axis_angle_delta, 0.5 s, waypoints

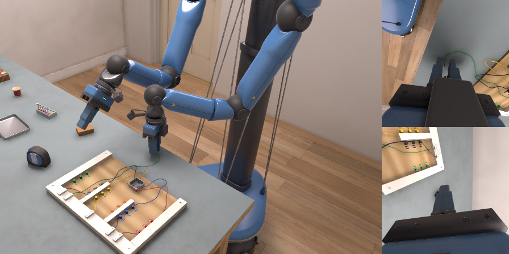R 691 -123 182, 73 6 -68, 68 6 73, 0. L 476 -19 23, 4 4 -100, 93 36 5, 17. Camera 1115 710 821, -61 -54 -58, -69 72 6

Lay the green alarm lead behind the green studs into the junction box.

right position: 0.0 0.1 0.1; gripper: 0.0
left position: 0.0 0.0 -1.2; rotation: 0.73 0.67 -0.13 6.7; gripper: 0.1
